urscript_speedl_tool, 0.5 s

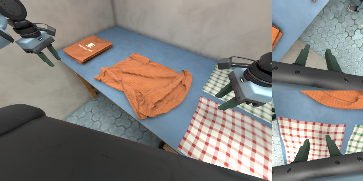R 313 293 162, -1 100 -1, 32 1 95, 43. L -415 286 390, 0 100 0, -14 0 -99, 43. Base. Head 14 54. Camera 1255, 0 81 58, 100 0 0

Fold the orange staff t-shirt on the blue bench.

speedl(in_tool([0.000, 0.000, 0.000, 0.00, 0.00, 0.00]), a=5) # right
rq_move(155) # right
speedl(in_tool([0.000, 0.000, 0.000, 0.00, 0.00, 0.00]), a=5) # left
rq_move(155) # left
set_base([-0.022, -0.143, 0.525])
set_head([0.00, 0.00])
